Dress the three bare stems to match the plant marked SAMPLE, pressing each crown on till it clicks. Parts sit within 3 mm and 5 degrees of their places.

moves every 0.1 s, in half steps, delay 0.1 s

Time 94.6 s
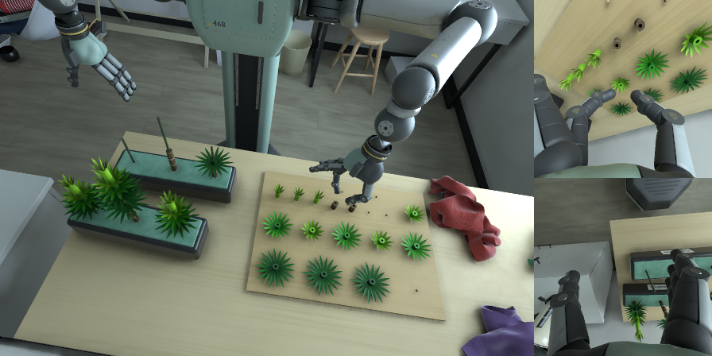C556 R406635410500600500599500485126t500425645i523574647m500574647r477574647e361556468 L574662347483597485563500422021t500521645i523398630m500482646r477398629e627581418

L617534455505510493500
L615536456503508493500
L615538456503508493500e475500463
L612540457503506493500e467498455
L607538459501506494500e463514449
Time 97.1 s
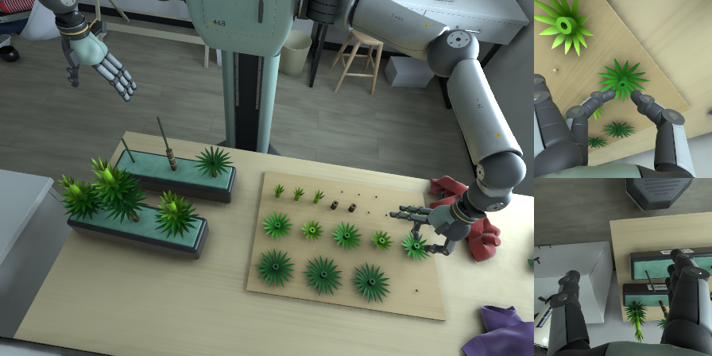C556 R406635410500600500599500485126t500425645i523574647m500574647r477574647e361555467 L626682327488599492555500416021t500521645i523398629m500482646r477398629e616589402

L498522506503500499500
L498528504t500499500m500501500
L499522502500500500500t500495500m500504500
L501512503
L499504502t500495500m500504500
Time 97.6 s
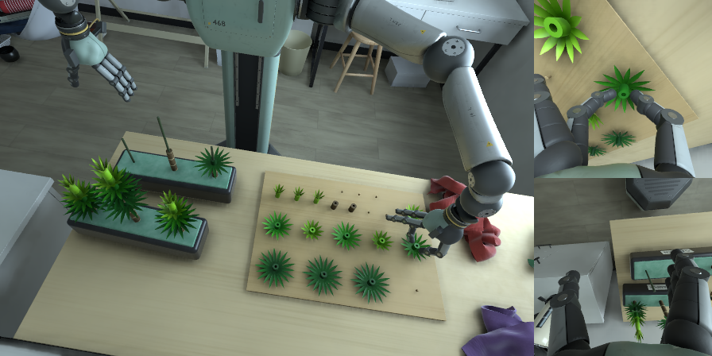C556 R406635410500600500599500485126t500425645i523574647m500574647r477574647e361555467 L626689327488599493555501416016t500518645i523398629m500484646r477398629e615592401

Lt500501500m500504500
L498500504t500501500m500502500
Lt500497499i500501501m500504498r500501501
Lt500493498i500504503m500508497r500504503
L499500502t500490497i500506505m500511495r500506505
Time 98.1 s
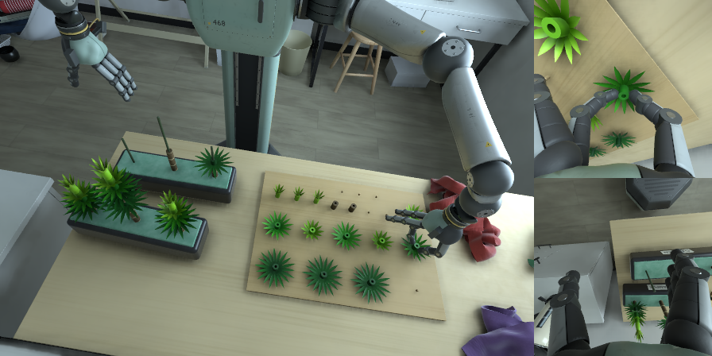C556 R406635410500600500599500485126t500425645i523574647m500574647r477574647e361555467 L626689327488599493555501416012t500517645i523399630m500487646r477399630e615592401

L499498502t500491497i500506505r500506505
L499488502i500506505m500512495r500506505
L497476501498500499500i500506505r500506505
L487460505i500507505r500507504
L471450512i500506504r500507504
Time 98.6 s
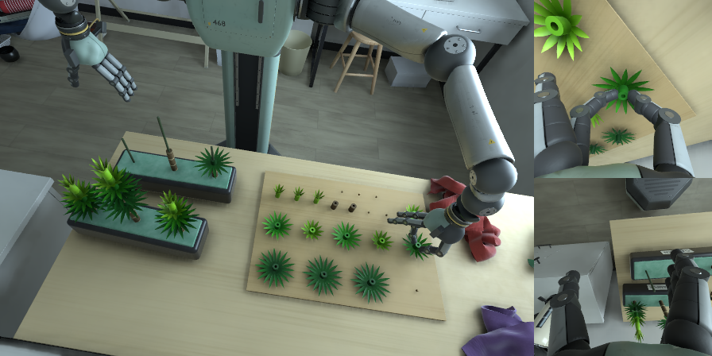C556 R406635410500600500599500485126t500425645i523574647m500574647r477574647e361555467 L625685327489599492555500416011t500515644i523408638m500487646r477408638e616590403

L445442518500498500500r500507504
L421442527i500504502r500507504
L404442531500496500500i500504502r500507504
L394444533501494503500i500504502r500507504
L387448534501492503500i500505502r500506503e505478513
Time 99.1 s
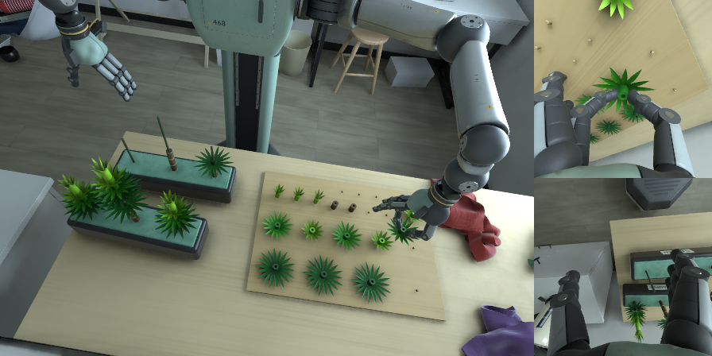C556 R406635410500600500599500485126t500425645i523574647m500574647r477574647e361555467 L603670334489599492557499418011t500515644i523415642m500487646r477418643e623584411

L387452536500492500500
L385454535500492500500i500505502e491472496
L387454536502492501500e482466486
L384456537501492503500e474458480
L387460536501490503500e467458475
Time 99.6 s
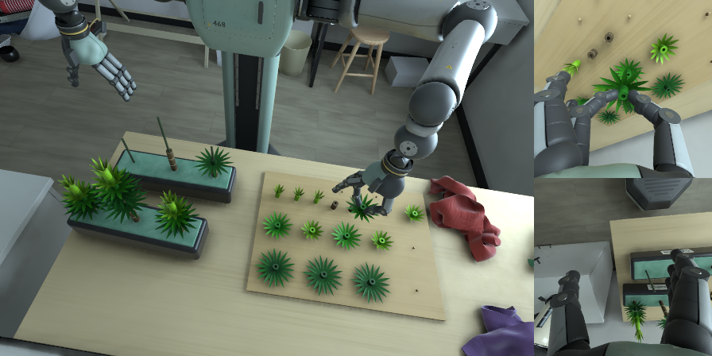C556 R406635410500600500599500485126t500425645i523574647m500574647r477574647e361556467 L573657343490599490564499423011t500515644i523421644m500487646r477422645e621575411

L387462536502490501500e462460471
L387462536502492501500e454452469
L384462537501492503500e447454466
L385462535499492502500e441460464
L385464535499492502500e433456464
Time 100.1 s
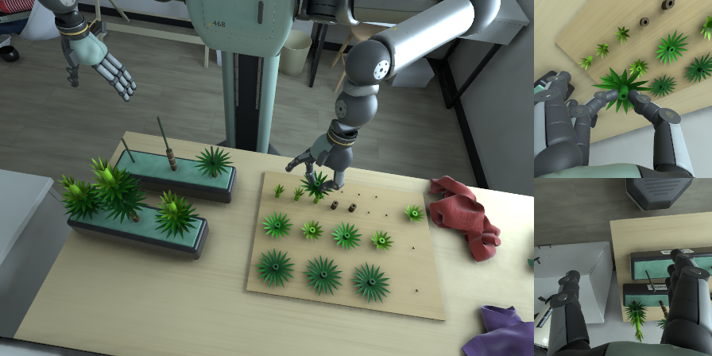C556 R406635410500600500599500485126t500425645i523574647m500574647r477574647e361556467 L542647353491599489570499429011t500515644i523421644m500487646r477422645e608563402

L384466537500490500500e420446468
L386468538502490501500e415450470
L384468537501492503500
L387470536499492502500
L387472536500494500500
